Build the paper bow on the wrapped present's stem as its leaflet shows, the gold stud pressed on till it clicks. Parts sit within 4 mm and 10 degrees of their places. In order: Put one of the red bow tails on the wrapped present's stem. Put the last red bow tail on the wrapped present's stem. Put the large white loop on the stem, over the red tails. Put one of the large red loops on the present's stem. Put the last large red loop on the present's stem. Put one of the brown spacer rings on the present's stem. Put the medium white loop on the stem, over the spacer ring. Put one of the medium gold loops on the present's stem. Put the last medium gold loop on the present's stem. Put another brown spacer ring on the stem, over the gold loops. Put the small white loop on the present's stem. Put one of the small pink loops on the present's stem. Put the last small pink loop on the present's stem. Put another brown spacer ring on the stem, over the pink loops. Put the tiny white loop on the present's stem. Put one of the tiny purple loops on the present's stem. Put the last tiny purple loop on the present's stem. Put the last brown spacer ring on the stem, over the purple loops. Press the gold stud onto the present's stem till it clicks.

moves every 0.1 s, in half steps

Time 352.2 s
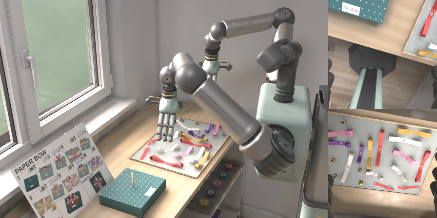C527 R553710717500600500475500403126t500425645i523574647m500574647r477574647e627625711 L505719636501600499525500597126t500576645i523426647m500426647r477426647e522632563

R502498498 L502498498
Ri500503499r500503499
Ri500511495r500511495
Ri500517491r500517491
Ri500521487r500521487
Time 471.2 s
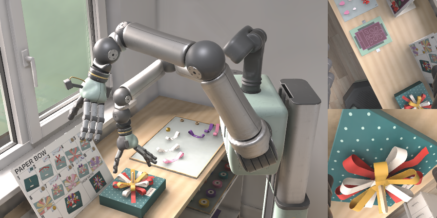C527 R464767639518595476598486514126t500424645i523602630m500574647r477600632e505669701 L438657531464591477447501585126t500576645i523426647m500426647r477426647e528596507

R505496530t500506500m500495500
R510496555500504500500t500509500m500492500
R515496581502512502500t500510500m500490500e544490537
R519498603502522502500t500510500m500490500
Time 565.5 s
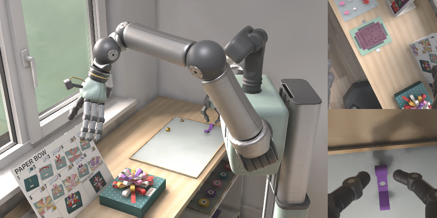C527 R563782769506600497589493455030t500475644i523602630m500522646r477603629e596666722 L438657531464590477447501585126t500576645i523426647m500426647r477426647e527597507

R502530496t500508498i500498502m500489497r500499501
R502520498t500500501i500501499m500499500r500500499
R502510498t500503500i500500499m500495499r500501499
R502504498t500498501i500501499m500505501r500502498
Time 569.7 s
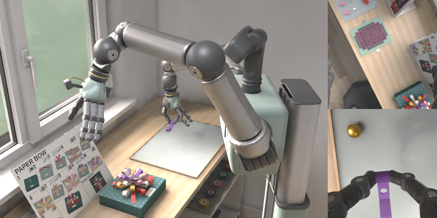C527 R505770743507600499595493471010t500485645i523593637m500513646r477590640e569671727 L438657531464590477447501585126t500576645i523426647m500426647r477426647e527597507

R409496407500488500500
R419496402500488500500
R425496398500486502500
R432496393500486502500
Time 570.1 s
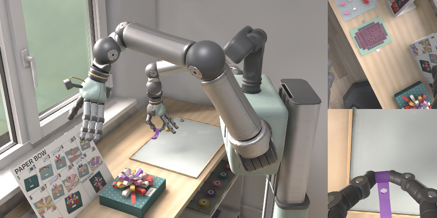C527 R488769722506600500598494481010t500485645i523593637m500513646r477590640e554675726 L438657531464590477447501585126t500576645i523426647m500426647r477426647e528597507

R440492388500488500500e424510486
R445484383500488500500e422500482
R451472383500488500500e419490479
R459460386500488500500e425472474 Le496502502
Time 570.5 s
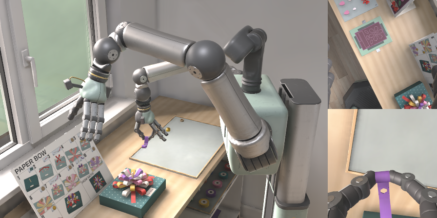C527 R476765697506600502599494490010t500485644i523593637m500513646r477590640e539675722 L438657531464590477447501585126t500576645i523426647m500426647r477426647e528596507

R466448387500488500500e429454472
R472442388500488500500e428450466
R475446384500486500500e423444454
R479466380498486498500e420438444
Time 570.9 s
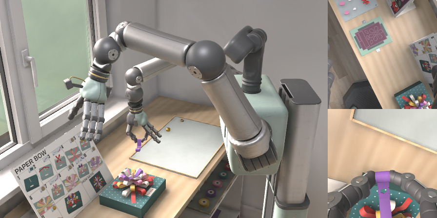C527 R469754673506600503600494499010t500485644i523593637m500513646r477590640e523664715 L438657531464590477447501585126t500576645i523426647m500426647r477426647e528596507

R482480375498488498500e420432434
R486488371500488500500e419442424
R490492372500490500500e423466420
R493498384500494500500
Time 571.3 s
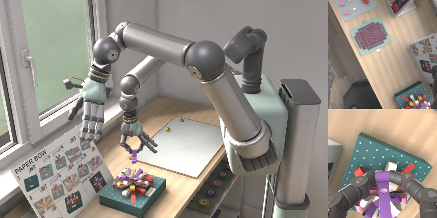C527 R466752646506600504600494507010t500485644i523593637m500513646r477590640e506653699 L438657530464591477447501585126t500576645i523426647m500426647r477426647e528596507

R497502402498496500500
R499504432
R501508458
R502506482
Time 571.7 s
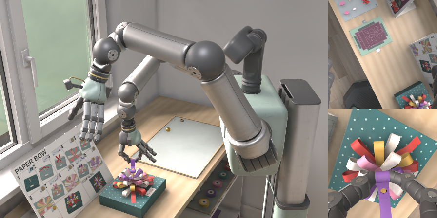C527 R465754633506600503599494508010t500485644i523593637m500513646r477590640e497653689 L438657530464591477447501585126t500576645i523426647m500426647r477426647e528596507

hold
hold
R500500500
R500504500498498502500
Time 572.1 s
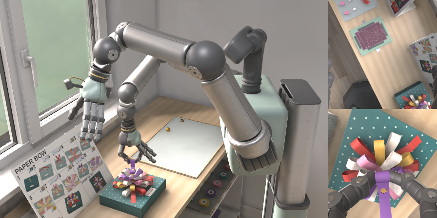C527 R465754633505600503599494508010t500485644i523593637m500513646r477590640e497654688 L438657531464590477447501585126t500576645i523426647m500426647r477426647e528596507

R500508502496498504500
R500508502494500505500
R500508500
R502510500
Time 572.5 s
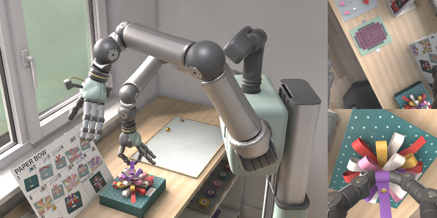C527 R465756633503600500600497509010t500485644i523593637m500513646r477590640e498655691 L438657531464590477447501585126t500576645i523426647m500426647r477426647e528596507

R502512500
R502512500
R502510500
R502508500
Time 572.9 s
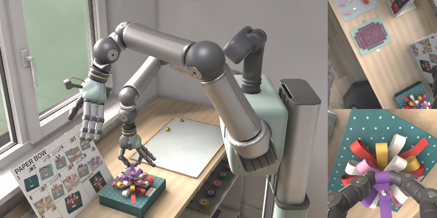C527 R465759633503600500600497509010t500485644i523593637m500513646r477590640e498657691 L438657530464591477447501585126t500576645i523426647m500426647r477426647e528596507

R502504500
hold
hold
Rm500497500r500503498
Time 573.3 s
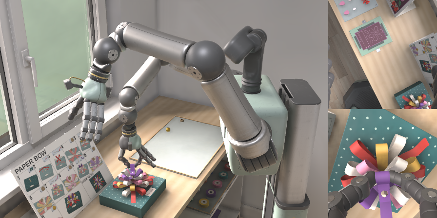C527 R465760633503600500600497509010t500485644i523593637m500513646r477590640e498657691 L438657530464591477447501585126t500576645i523426647m500426647r477426647e528596507

Rt500501500m500499500r500501499
R502500500t500499500m500500499r500501500
Rm500500499
Rt500498500m500501500r500501499
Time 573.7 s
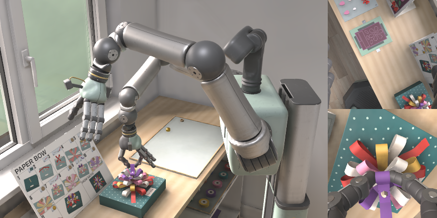C527 R465760633503600500600497509012t500484645i523593637m500514645r477589640e498657691 L438657530464591477447501585126t500576645i523426647m500426647r477426647e528596507

Rr500500501
Rt500496500m500504500r500498502
Rt500493500i500503498m500508500r500504497
Rt500491500i500506495m500510500r500508494
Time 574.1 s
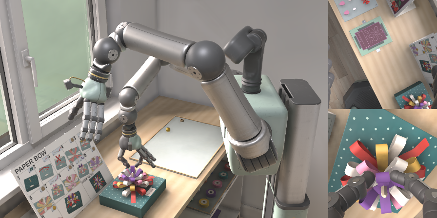C527 R465760633503600500600497509022t500480645i523594637m500519646r477590639e498657691 L438657531464591477447501585126t500576645i523426647m500426647r477426647e528596507

Ri500507494m500507501
Rt500495500i500507494m500504501r500509493
Ri500507494r500507494
Ri500507494m500501500
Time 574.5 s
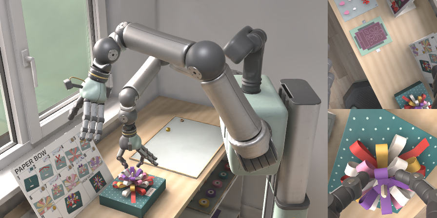C527 R465760633503600500600497509033t500474645i523599632m500524647r477600631e498657691 L438657530464591477447501585126t500576645i523426647m500426647r477426647e528596507

Ri500504496
R502502500r500502498
R502506500
R502508500r500503497
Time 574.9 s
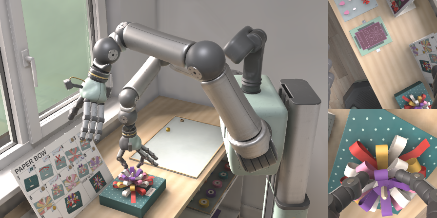C527 R465761634503600500600497509034t500473645i523602629m500525646r477600631e498658691 L438657530464591477447501585126t500576645i523426647m500426647r477426647e528596507

R502508498
hold
R502496500
R502486500
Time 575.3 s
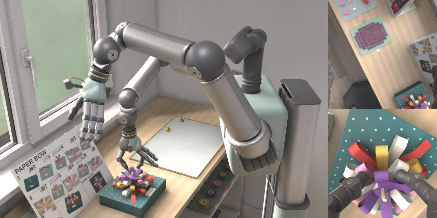C527 R465761634503600500600497509034t500473645i523602629m500525646r477600631e497658690 L438657530464591477447501585126t500576645i523426647m500426647r477426647e528596507

R502482498
R502484498
R504490500
hold
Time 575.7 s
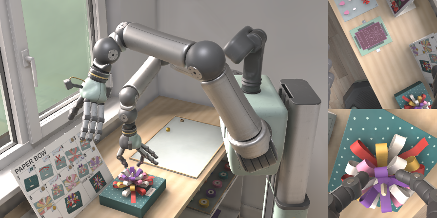C527 R465759633503600500600497509034t500473645i523602629m500525646r477600631e498657691 L438657530464591477447501585126t500576645i523426647m500426647r477426647e528596507

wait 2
Rt500497501m500503501
Rt500486504m500514503
Rt500472505m500532504
Rt500461501m500542500
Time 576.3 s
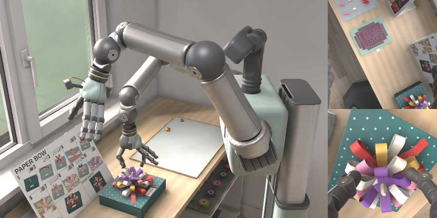C527 R465759633503600500600497509072t500457649i523602629m500546651r477600631e498657691 L438657530464591477447501585126t500576645i523426647m500426647r477426647e528596507

Rt500464497m500535496
hold
Rt500485496
hold
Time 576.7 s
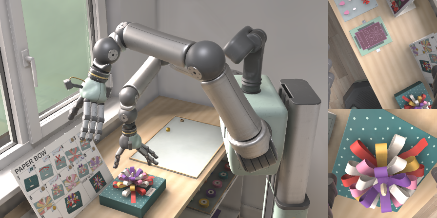C527 R465759633503600500600497509126t500427646i523602629m500573646r477600631e498657691 L438657531464591477447501585126t500576645i523426647m500426647r477426647e528596507

Rm500502500
R501498506t500502499m500496500r500502498
R500496520t500506500m500492501
R499496546500502500500t500509499m500489500e521492524
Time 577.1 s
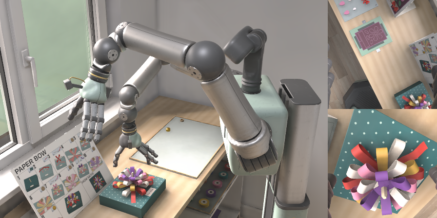C527 R464759637503600500600497509120t500430645i523602629m500567647r477600632e499657692 L438657530464591477447501585126t500576645i523426647m500426647r477426647e528596507

R496500579500506500500t500510500m500489500
R497504605500510502500t500509500m500489500
R499506619500516502500t500508500m500489500
R504508626502520500500t500507500m500489500
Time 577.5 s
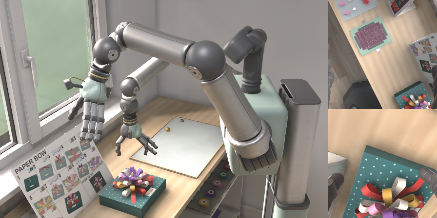C527 R464760660503600500600497499096t500440646i523602629m500554647r477600632e510658704 L438657531464590477447501585126t500576645i523426647m500426647r477426647e528596507

R508510628502522500500t500506500m500489500e562514552
R514510629500522500500t500507500m500489496e563510545
R518510625500522500500t500508499m500489491
R523514622502522500500t500509499m500489487
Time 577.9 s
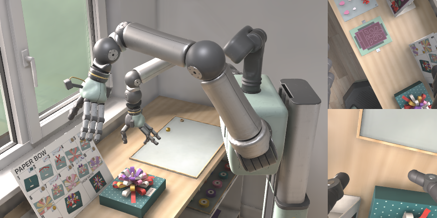C527 R466763688504600499598496483074t500448645i523602629m500539641r477600632e525661715 L438657531464591477447501585126t500576645i523426647m500426647r477426647e528596507

R528520626502522500500t500509498m500490487
R533524623502522500500t500509495m500491492
R541526620502522502500t500509492m500496496
R547522618502522502500t500509489m500497499
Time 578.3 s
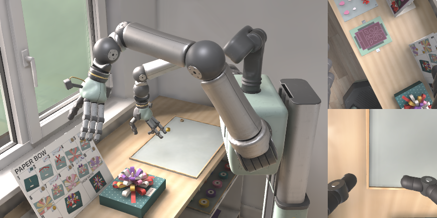C527 R474768715503600499594496467053t500459640i523602629m500529631r477600632e538667722 L438657531464591477447501585126t500576645i523426647m500426647r477426647e528596507

R553516615502522500500t500510488m500498500
R561512614502522500500t500510491
R568512609502522500500t500504500i500500501m500496499
R574512605502522500500t500502503i500497503m500490496r500500499
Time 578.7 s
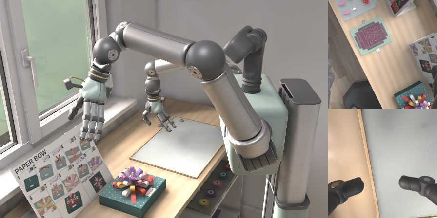C527 R486771738503600498588496453041t500469630i523602629m500527630r477600632e551672725 L438657531464591477447501585126t500576645i523426647m500426647r477426647e528596507

R579514600502520502500t500497501i500501500m500501500r500503497
R583520594502518502500t500501497m500503501
R577524578502514500500t500502497i500501499
R561522558
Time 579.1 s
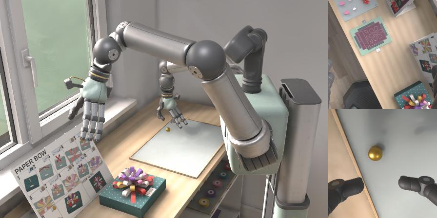C527 R504777759503600498581496441040t500469629i523601630m500527630r477599633e560675727 L439656531464590477447501585126t500576645i523426647m500426647r477426647e527596507

R540520534t500503499m500499500
R520512514t500501500i500502498m500501501
R506504503t500501500
R502498500500502500500i500503497m500501500
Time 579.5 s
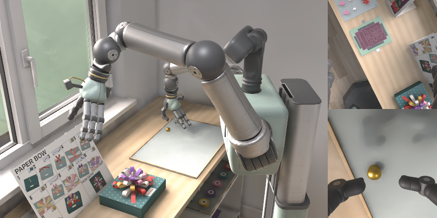C527 R507779763503600498581496441039t500471629i523601631m500527631r477599632e562676727 L438657531464591477447501585126t500576645i523426647m500426647r477426647e527597507

hold
hold
B498497500
B493486500
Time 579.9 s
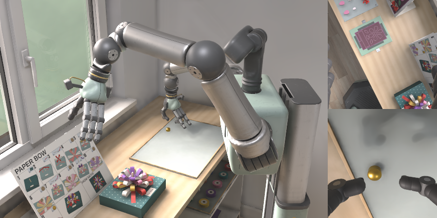C527 R508779764503600498580496441039t500471629i523601631m500527630r477599632e562676727 L439657531465591477447501585126t500576645i523426647m500426647r477426647e528596507

B486472500
L509494509500500502500 B480461501
B476455500
B476456500
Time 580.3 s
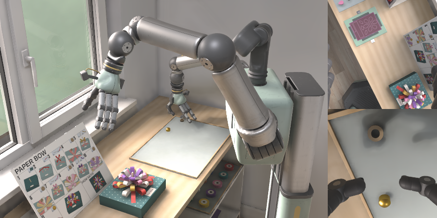C527 R517780781503600498580496441039t500471629i523601631m500527630r477599632e569676742 L448656550464590477447500585126t500576645i523426647m500426647r477426647e536596522

B480463500
B487475500
B495490500
hold
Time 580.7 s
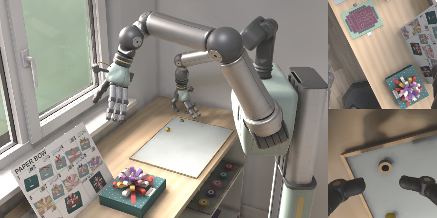C527 R521780791503600498580496441039t500471629i523601631m500527630r477599632e576676754 L453656558464590477447501585126t500576645i523426647m500426647r477426647e541597533

hold
R504498498
hold
hold
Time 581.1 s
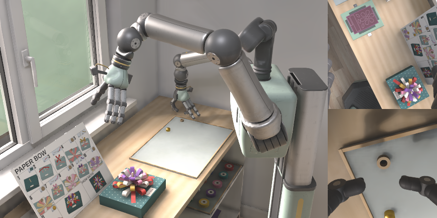C527 R521780790503600498580496441039t500471629i523601631m500527630r477599632e575676753 L452656557464590477447500585126t500576645i523426647m500426647r477426647e541596533

hold
hold
hold
hold
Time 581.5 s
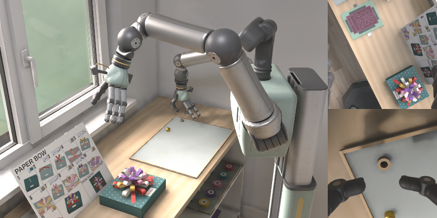C527 R521779789503600498580496441039t500471629i523601631m500527630r477599632e575676754 L452657557464590477447500585126t500576645i523426647m500426647r477426647e541597533

R506512495t500502500i500502498m500498500
R510528495t500505500m500495500
R508540495t500505500
R504548496t500501499m500498499
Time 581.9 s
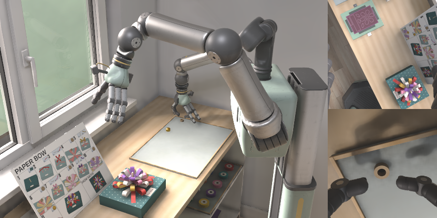C527 R522787789503600498580496441031t500474629i523600632m500523630r477599632e574676753 L452656558464590477447500585126t500576645i523426647m500426647r477426647e542596533

R504540498t500505498i500501499m500492497r500501499
R502526498t500501500i500503497m500499500r500504497
R502512498t500501500i500503498m500497500r500503497
Rt500505498i500500499m500491497r500501499
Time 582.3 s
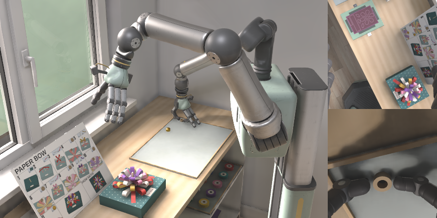C527 R522792789503600498580496441026t500476628i523600631m500520629r477601631e570677753 L452657557464590477447500585126t500576645i523426647m500426647r477426647e542596533

Rt500500501i500503497m500502501r500502498
hold
Rt500498502
hold
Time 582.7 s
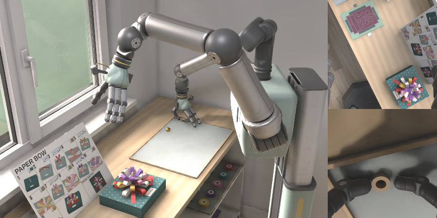C527 R522792789503600498580496441026t500478628i523602629m500521630r477602629e570677753 L452657557464590477447500585126t500576645i523426647m500426647r477426647e541596533

Rt500502501m500496500
Rt500505500
Rm500495500
Rm500495500
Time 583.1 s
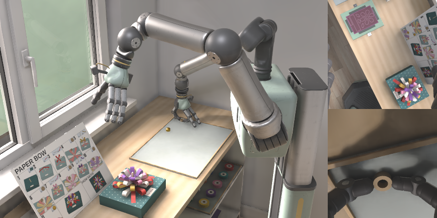C527 R522792789503600498580497441019t500481628i523602629m500518630r477602629e570677753 L452657557464590477447500585126t500576645i523426647m500426647r477426647e541597533

Rt500498500m500499500
Rt500499500i500498502m500497499r500498502
Rt500501499i500494505m500496497r500494505
Rm500496498
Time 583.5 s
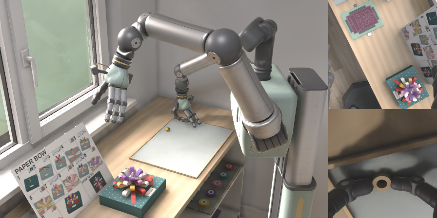C527 R522792789503600498580497441018t500480628i523599632m500516630r477599632e570677753 L452657557464590477447500585126t500576645i523426647m500426647r477426647e542597533

R502490498t500503499i500494505m500496498r500494505
R502478498i500494505m500496499r500494505
R491462491i500493505r500493505
R471446475i500493505
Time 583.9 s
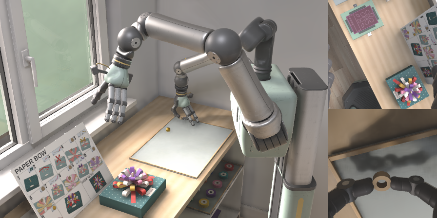C527 R521787788503600498580496441018t500481628i523592638m500516630r477592638e572676753 L452657557464590477447500585126t500576645i523426647m500426647r477426647e542597533

R451440453500496500500r500498502
R430446431500492500500t500502500i500497502m500497499r500498501
R421456418502488500500
R422460412502484500500r500499501
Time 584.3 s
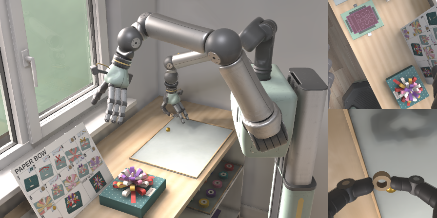C527 R505776773503600499584497446018t500481629i523588640m500516630r477589640e569674753 L452657557464590477447500585126t500576645i523426647m500426647r477426647e541597533

R425462403500482498500i500501499r500499500
R431466399500480498500r500501499
R438468396500480500500r500503498
R446468391500480500500i500501499r500502499
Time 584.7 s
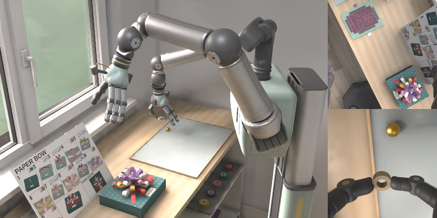C527 R490769751503600500591497459018t500481629i523589639m500516630r477591638e558671751 L452657557464590477447500585126t500576645i523426647m500426647r477426647e542596533

R452470389500480500500
R457472386498480500500i500501499r500501499
R463474381498482500500
R469474379500482500500
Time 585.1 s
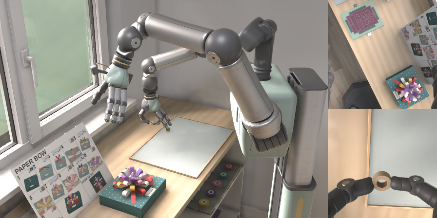C527 R481764726503600501596497473018t500481629i523590638m500516630r477592638e547669747 L452657557464590477447500585126t500576645i523426647m500426647r477426647e542596533

R475476380500480500500r500499500e438478470
R481476377500480500500e436470465
R487478377500480500500e435470459
R493480376500480500500e435474453
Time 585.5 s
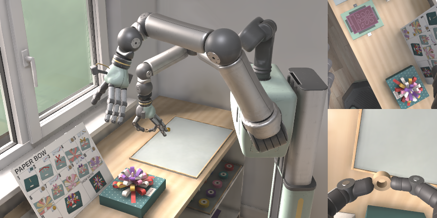C527 R477759699503600502599498488018t500481629i523590638m500516630r477590638e533663739 L452657557464590477447500585126t500576645i523426647m500426647r477426647e542596533

R495480376500480500500e434470447
R501484375498482500500e433464437
R506486373500482500500e435472435
R509488378500482500500e438484432
